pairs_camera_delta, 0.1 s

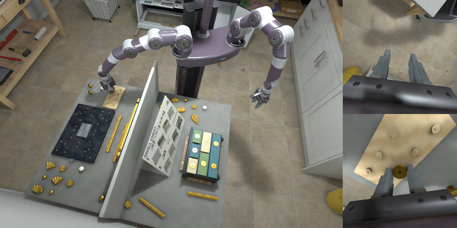R -463 -175 1476, -3 50 87, -82 49 -30, 32. L 580 -70 1324, -3 49 87, -18 -86 48, 41. Base. Camera 1255, 3 -49 -87

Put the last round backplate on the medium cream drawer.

R: position x=+8 y=-10 z=-32 rotation rx=+0.1 ry=-0.7 rz=-1.3 grip=-5 | L: position x=+0 y=+0 z=+0 rotation rx=+0.0 ry=-0.1 rz=+0.0 | base forward=+0 left=+0 turn_left=+0.0
